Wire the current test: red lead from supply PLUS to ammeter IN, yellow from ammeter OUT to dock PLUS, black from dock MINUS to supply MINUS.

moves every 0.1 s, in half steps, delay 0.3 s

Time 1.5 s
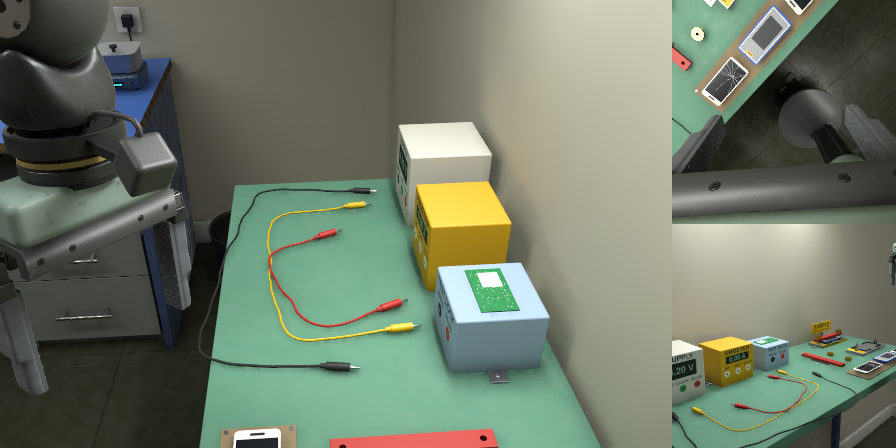C533 R459580334502599488439492421110e372498355

hold
B505500500
B518500500
B532500500
B539500500
B535500500
B521500500
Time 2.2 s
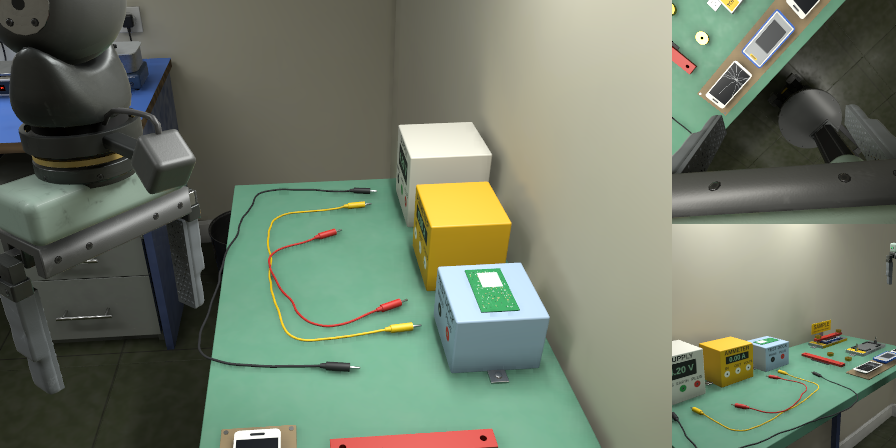C533 R466579335502599488439492421110e379498356

hold
hold
hold
hold
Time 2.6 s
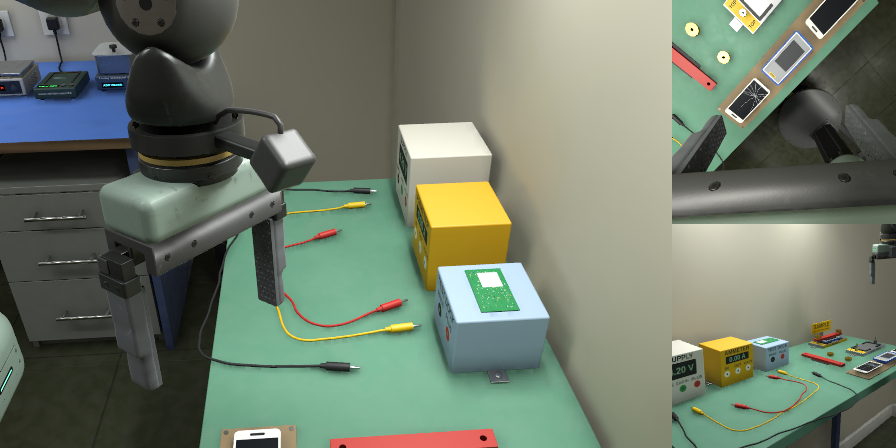C533 R477580336501599488439492421110e389499356

hold
hold
hold
R502504514500496497460
R503508533500492497460
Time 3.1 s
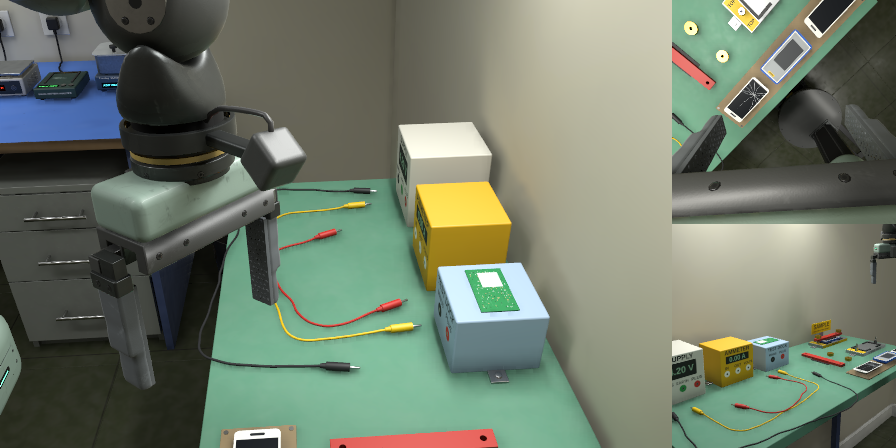C533 R476580336502599488439492421110e389498356

R505512555500488494460
R507516572500484492460
R509520587502480490471
R510522597502478490500
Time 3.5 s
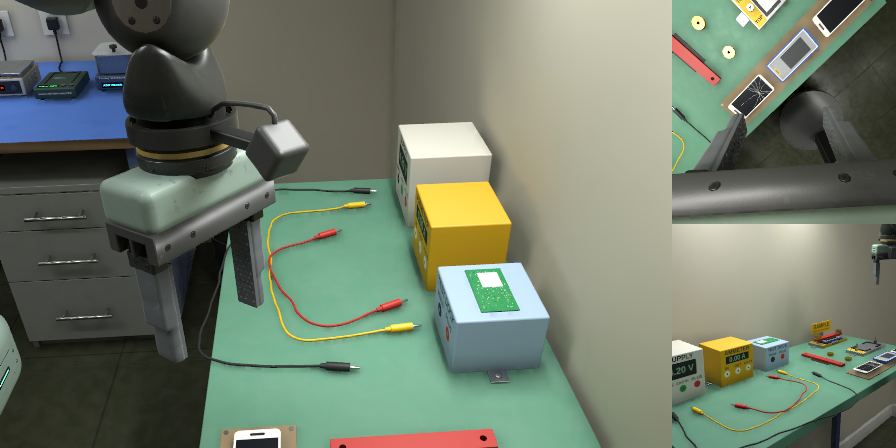C533 R477581343505599489444493418052e387498357

R512522601500478489500
R510522602500478489500
R509522601502476490500
R510522599502476490500
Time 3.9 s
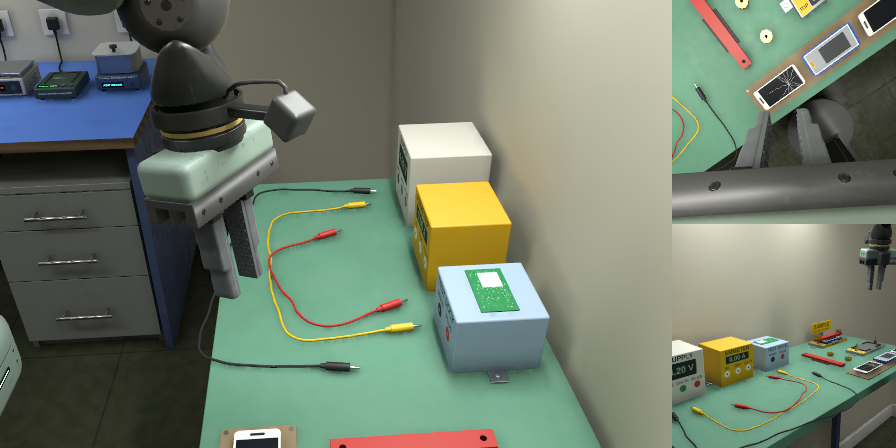C533 R479585361513599490456497410023e386498359

R512522601500476489500
R510524602502476487500
R509522601502478487500
R509522601500478489500
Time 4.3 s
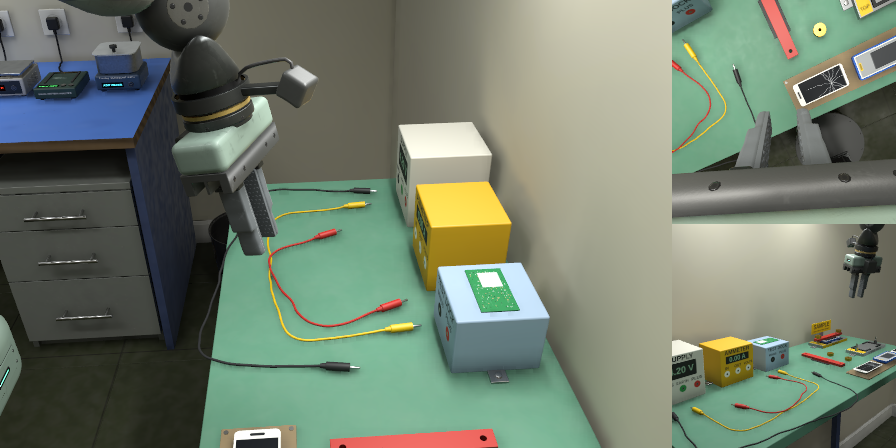C533 R482591386524597494475501403023e389499362

R510522602502476490500
R510522602502476490500
R510522602502478487500
R510522602502478487500
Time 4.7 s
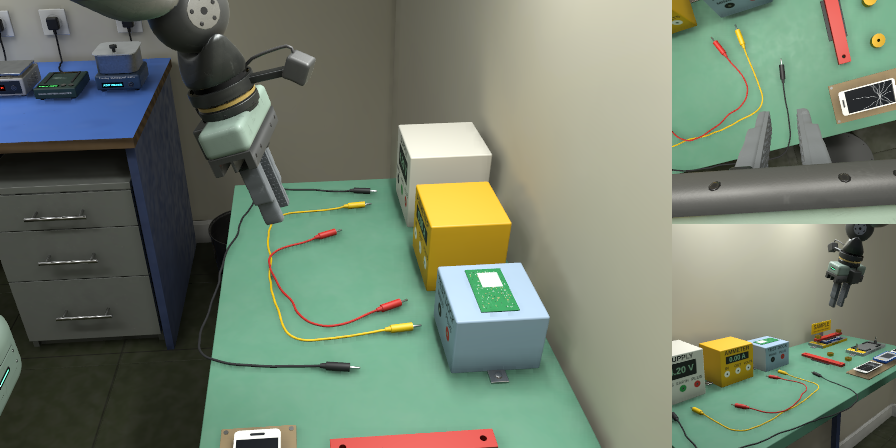C533 R483595406532595499490502401023e393500365

R509522601502476490500
R509522601502476490500
R510522602500478489500
R510522602500478489500
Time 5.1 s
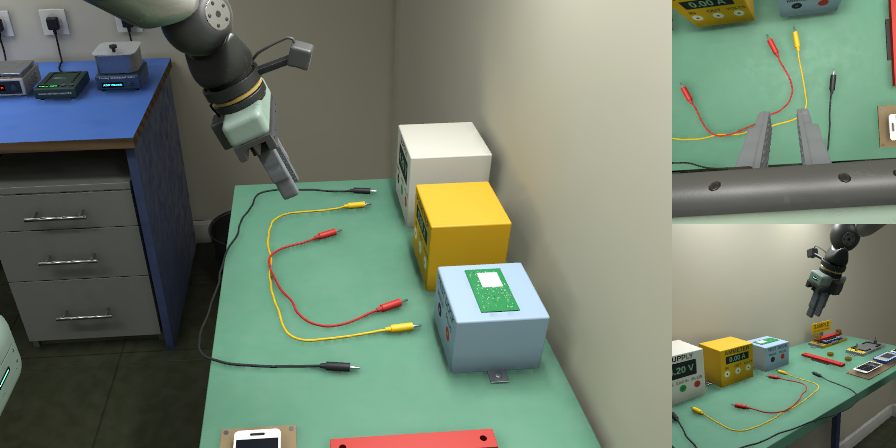C533 R486601432539592507511503401023e404504374

R512524601503478489500
R513524600503480489500
R516526600502482490500
R517528598500482492500
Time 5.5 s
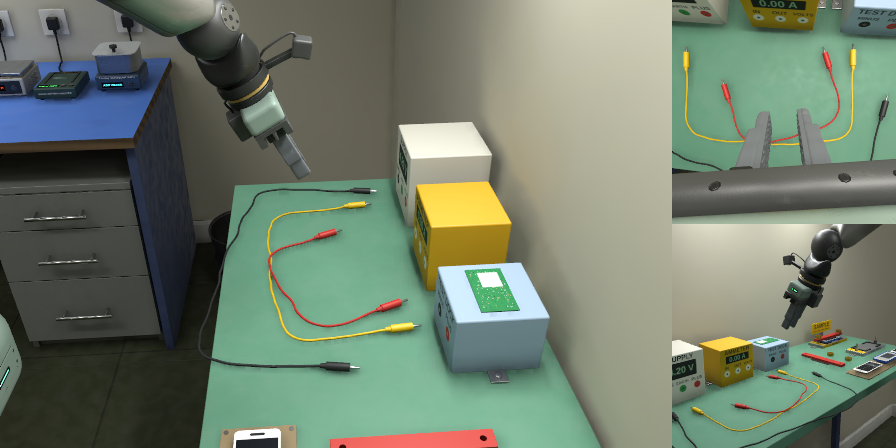C533 R488605452544589514526502403023e411508382

R519528586502486493500
R517524571502488493500
R512518551
R509512533500496497500
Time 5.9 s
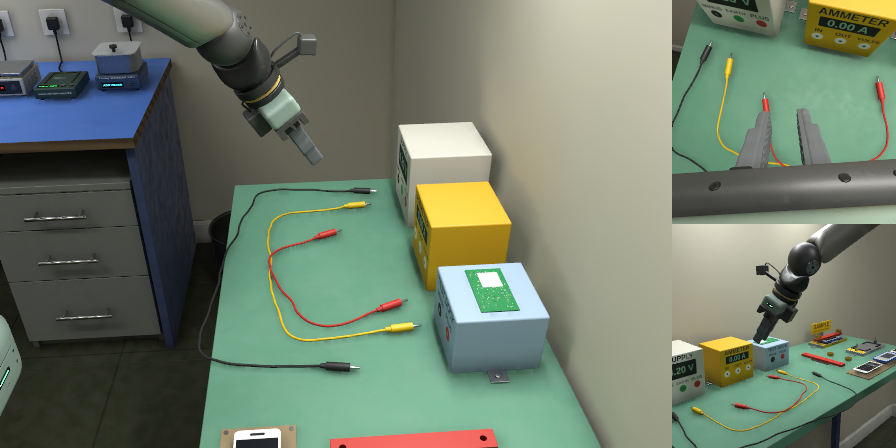C533 R491612474548585521539501408023e419516394

R505504514
R501500504
hold
hold
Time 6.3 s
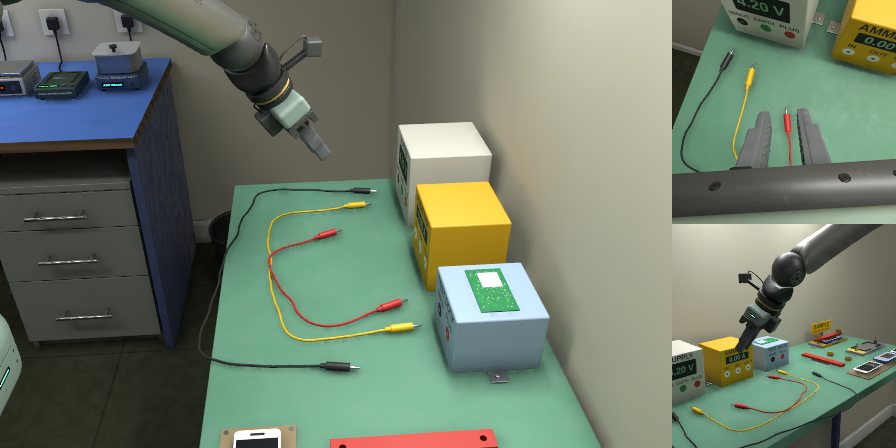C533 R494615484549584524544500410023e423524402

R501514499
R500530497
R499552499500498500500
R497568500e502522528
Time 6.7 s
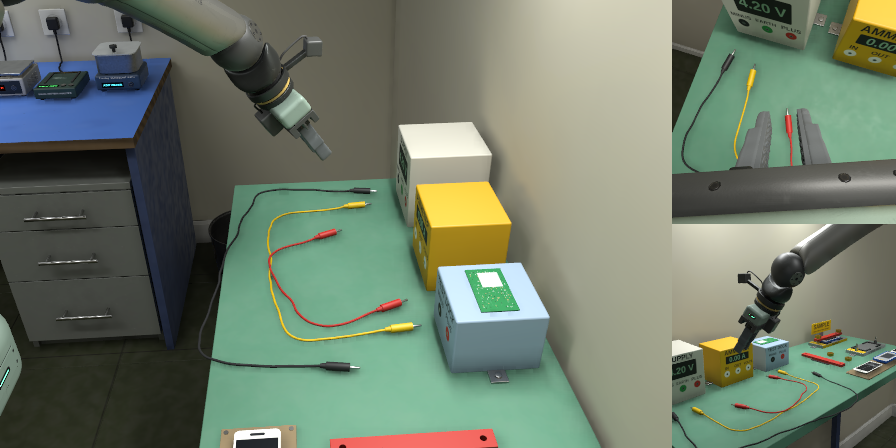C533 R494615484549584524544500410023e423524402

R499584499e503530538
R499592499e504536543
R500588497e503538541
R499578499e501538540
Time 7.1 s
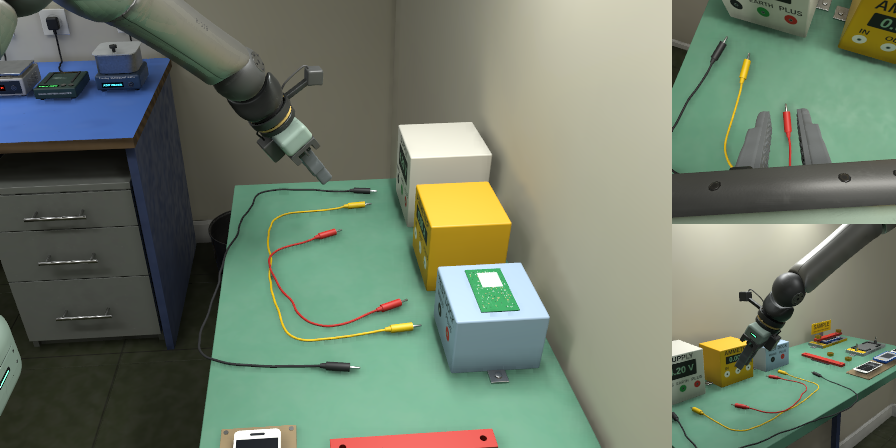C533 R494628484549584524545500411023e424527406

R499560499500498500500e499530531
R501542499
R503530500
R504524504
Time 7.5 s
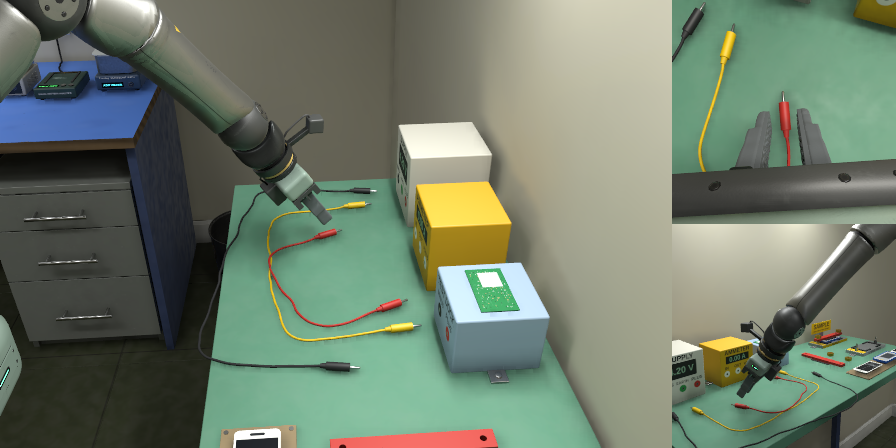C533 R494648484549584525545500411023e425537417

R506520503
R504516502
hold
R501502501
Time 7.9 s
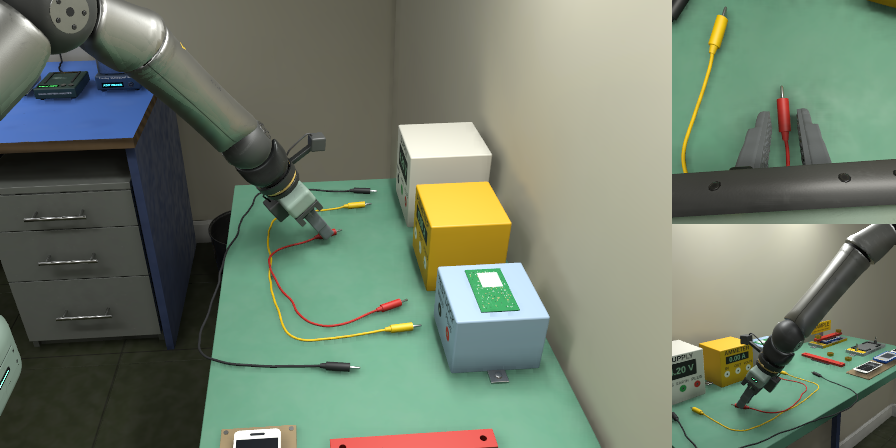C533 R494654484548584525545500411023e425540419

hold
R500500500500500500477
hold
hold
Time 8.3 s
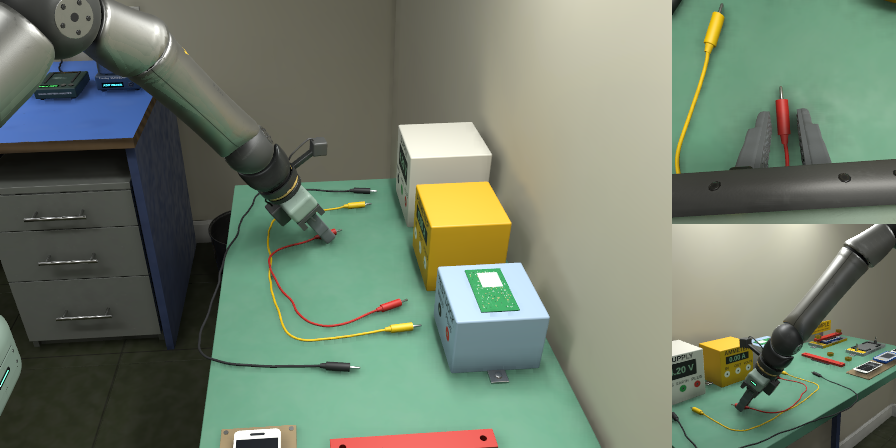C533 R495655484548584525545500411023e426542420

hold
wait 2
R500486500501504501500
R503470503504508502500
R515462511507514502500
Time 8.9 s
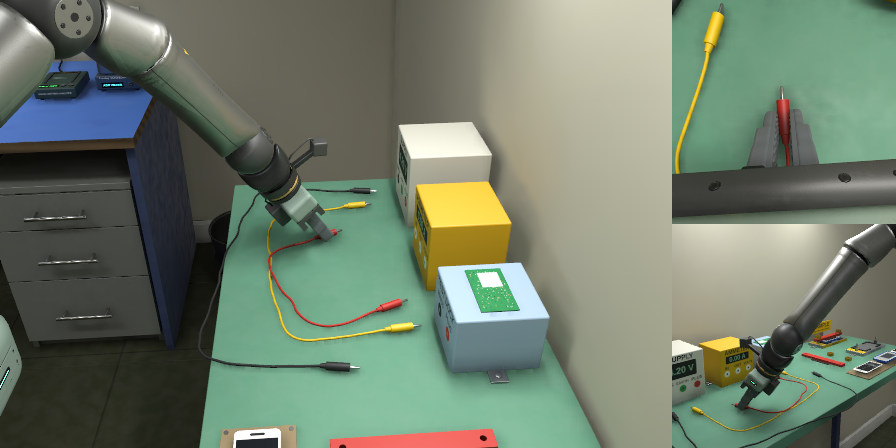C533 R495655484549584525545500411010e426542420

R530466518511520503500
R546478526514526503500
R558490531517528504500
R561496534517528504500
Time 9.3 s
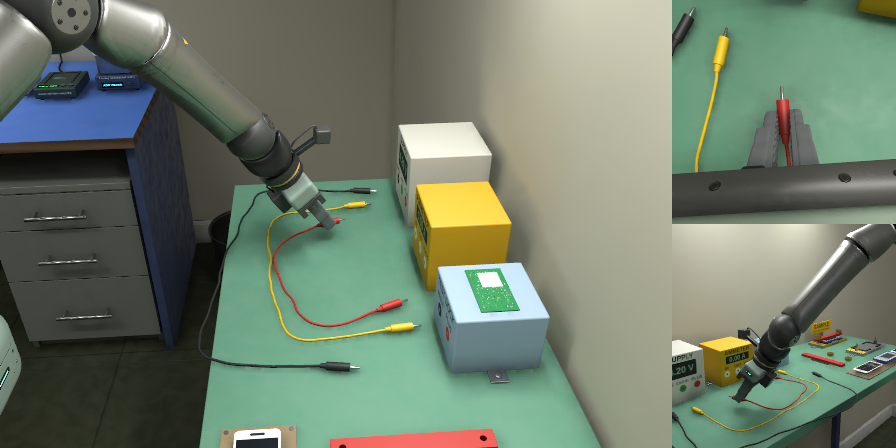C533 R498648487550583524536506407010e427540418

R561496531514526503500
R551498526511522503500
R545500519510516502500
R536500513506508500500
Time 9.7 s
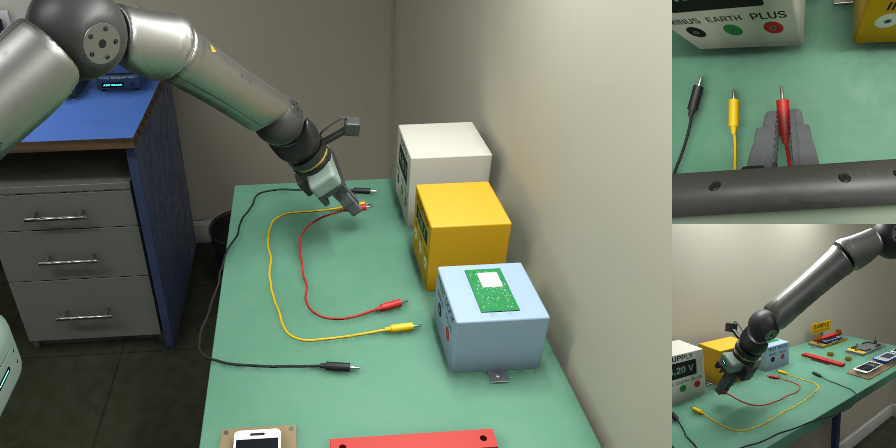C533 R510646493552582523517517403010e432547419

R528502507503504500500
R515502502
R504500502
hold
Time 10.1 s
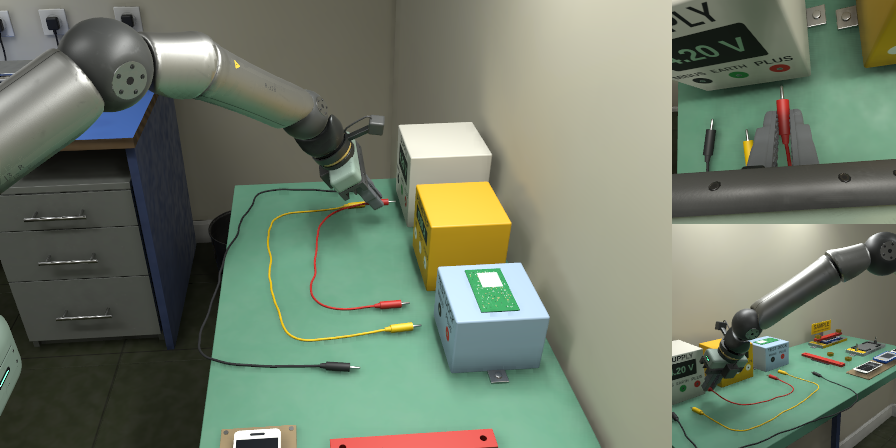C533 R519646496553582522507522403010e437557420

hold
R508500500
R517500501
R520502501
R521500499
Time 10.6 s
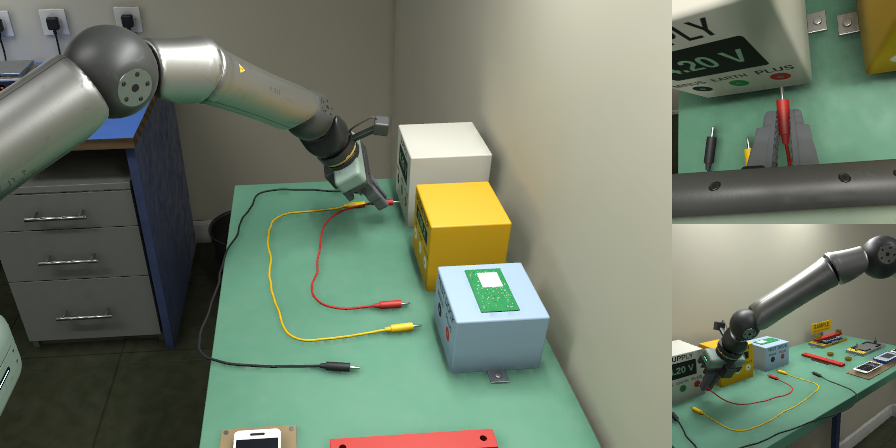C533 R520647497553582523506523403010e438559420

R521498499
R527498497
R528498495
R531498496
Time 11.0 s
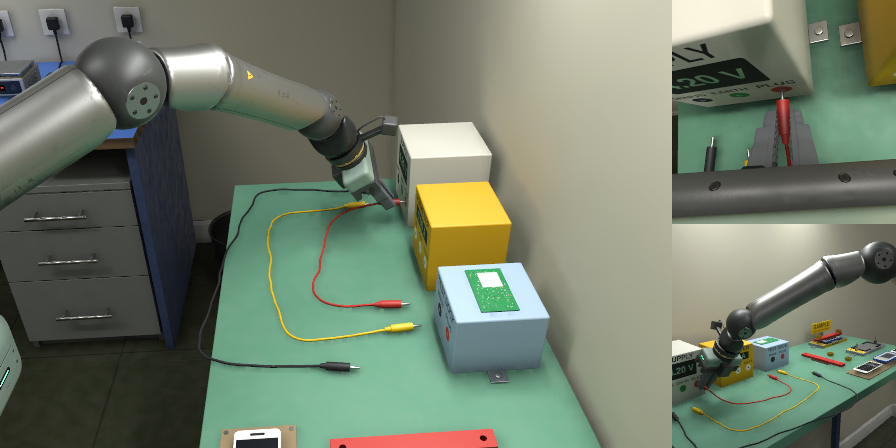C533 R524647497553582522506523403010e440562420

R524498497
R507500499500502494500
R500500500
R496500501
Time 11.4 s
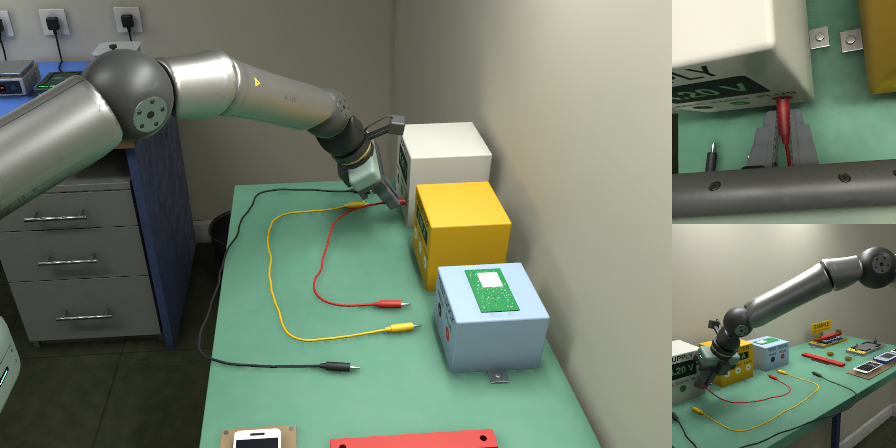C533 R526647497551583523507523403010e442566419

R494500500
hold
hold
R500500500500500500500
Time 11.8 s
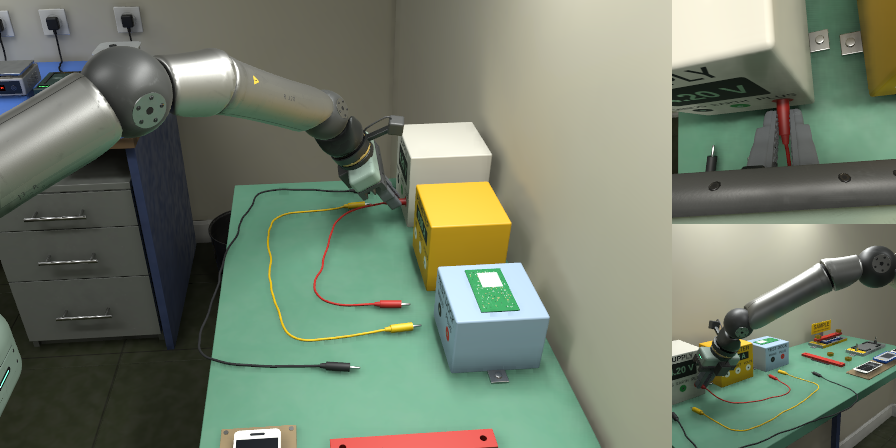C533 R526647497553582523506523403010e441564420

hold
hold
hold
R499500501500500500514
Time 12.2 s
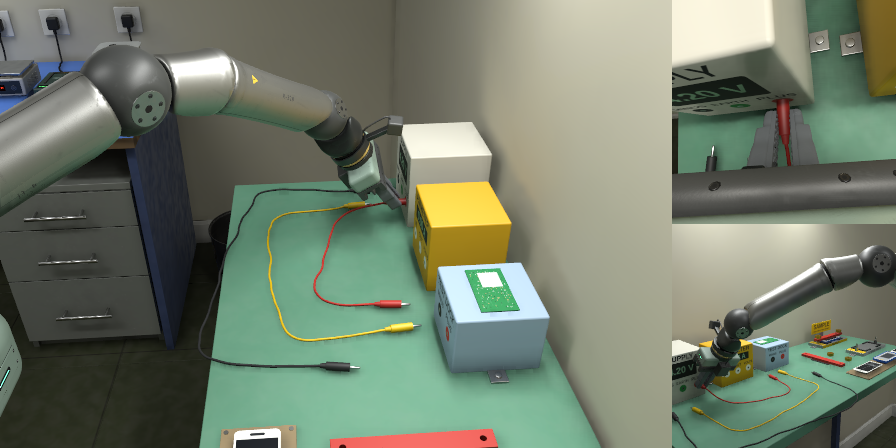C533 R526647497554581522506523403010e441564420

hold
hold
hold
R496494498
R486484497
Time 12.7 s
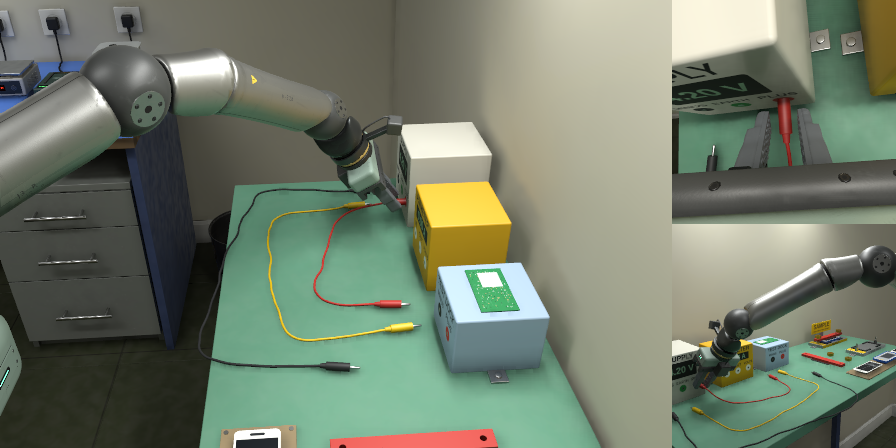C533 R526647497554581522506523403024e441564420

R476474489499500501500
R471464478499502501500
R472464458496504501500
R474476431491506502500
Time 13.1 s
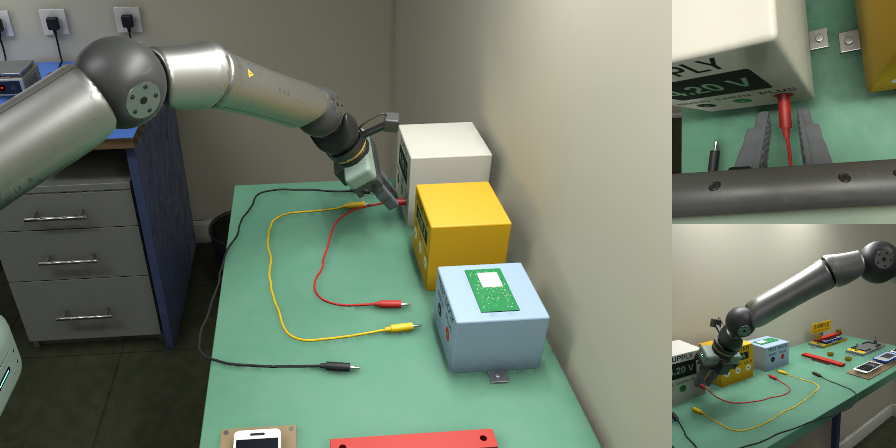C533 R523644496553582522506522403024e439559419

R478490409490508504500
R481496400490510504500
R483498399490510504500
R487502398487510504500
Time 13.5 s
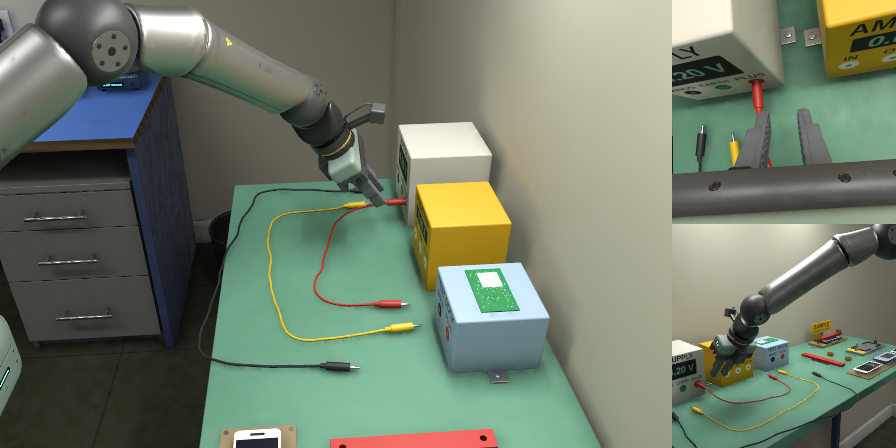C533 R517638482553583516502518402024e435544413

R491506396487510504500
R493512398487510504500
R494512402489510502500
R496512414490508504500
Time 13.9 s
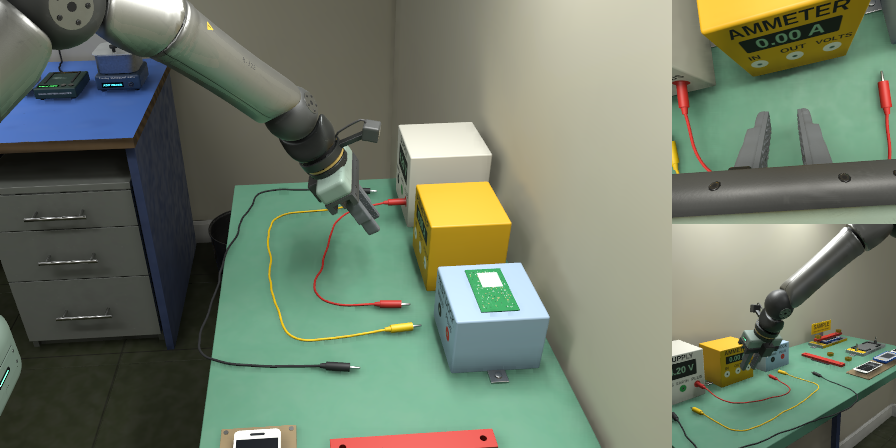C533 R514638462552585506495510401024e432536408

R499510431491506502500
R499508452494504503500
R498504472496504501500
hold
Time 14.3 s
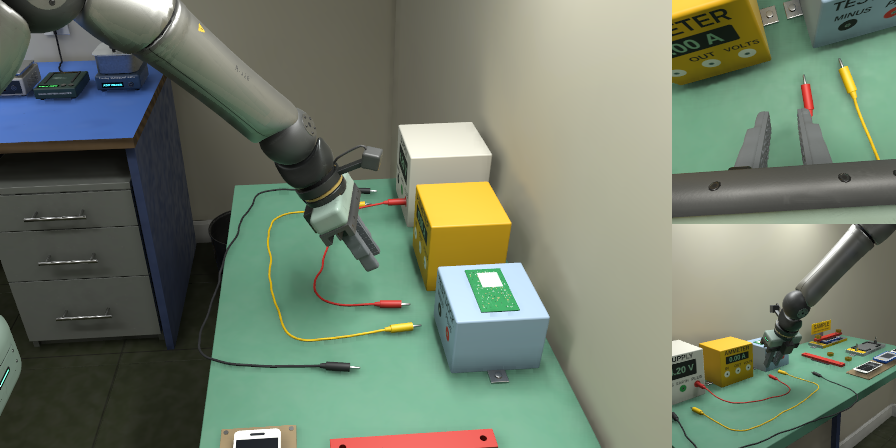C533 R513641441550586496488502401024e430530403

R500502497500500500500
hold
R500500500
R503504503500498500500
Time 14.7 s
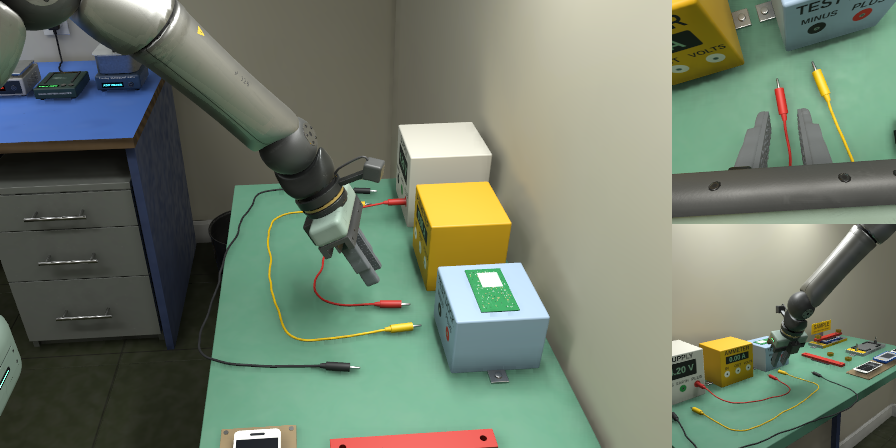C533 R513642436550587493486500401024e430529401

R510518502500494500500
R516534499500490500500
R518542499500488500500
R516542499500490500500
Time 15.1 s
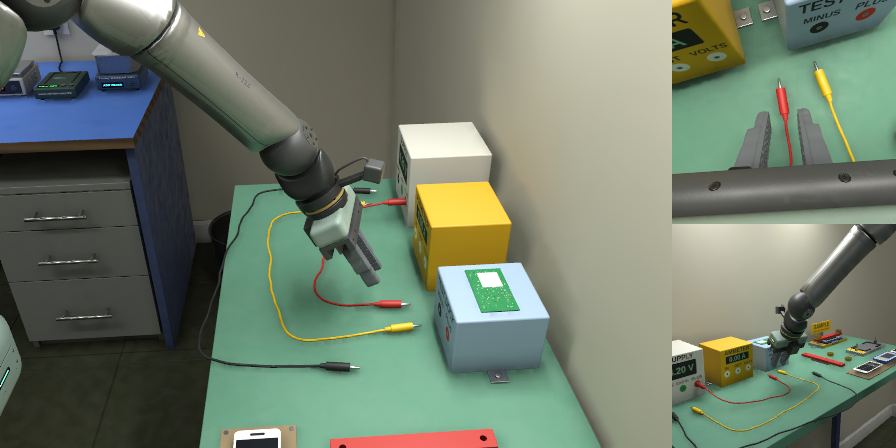C533 R513643436550587494488500401024e431529401

R511534500500494500500
R510524502
R508520500500498500500
R506518500
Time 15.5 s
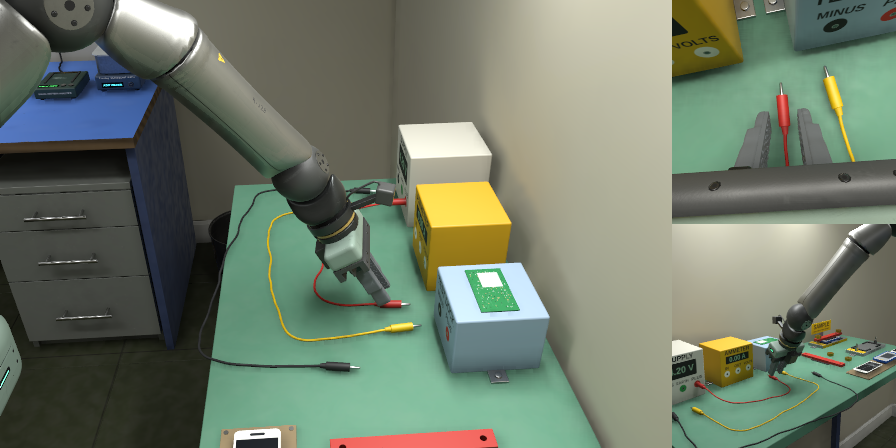C533 R517652436550587498495500400024e435535402

hold
hold
R500502500500500500476
hold
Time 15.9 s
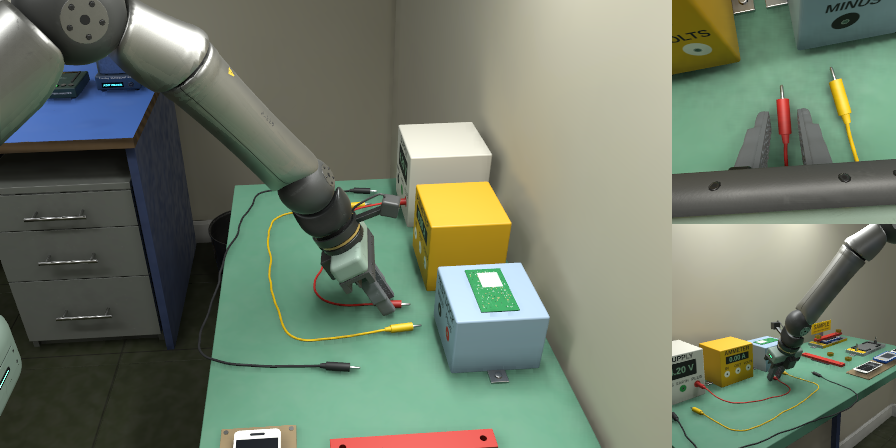C533 R519655436550587498496500400024e438538404

hold
hold
hold
hold
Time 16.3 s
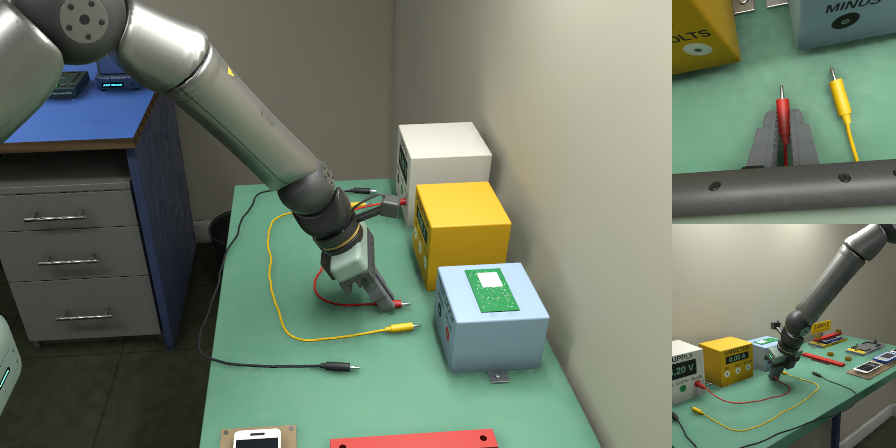C533 R519655436550587498496500400010e437538404

R499488501
R497474506500498500500
R495462524500496500500
R495460548500496500500
R499474572500494500500
R501488592500492500500
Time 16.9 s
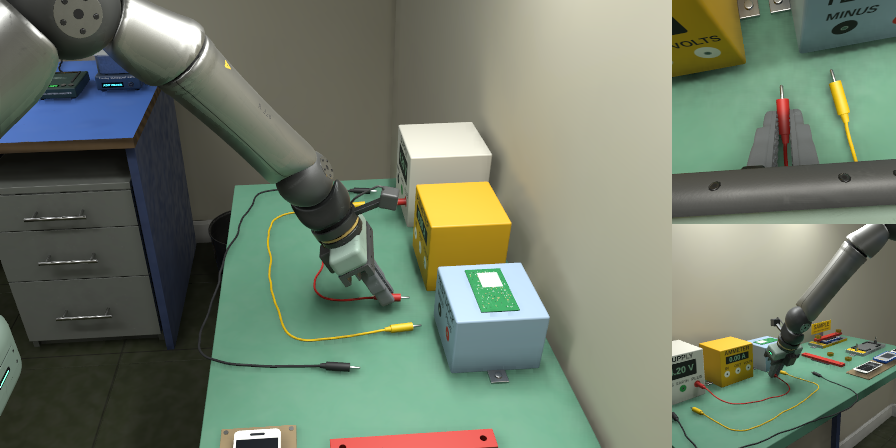C533 R518652437550587499497500400010e437537403

R500496598500492500500
R501496592501494499500
R504498575501494499500
R509500557
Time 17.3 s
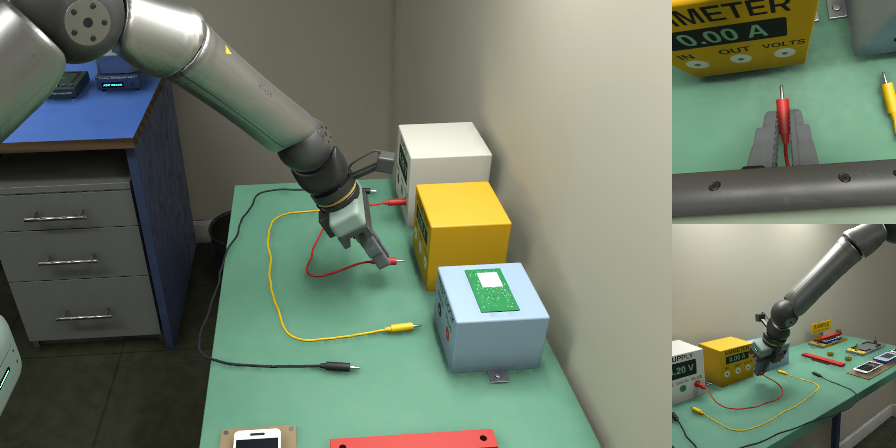C533 R518647457550587501503500400010e437540406

R516502535500498500500
R519502515500498500500
R514502503
R504500502
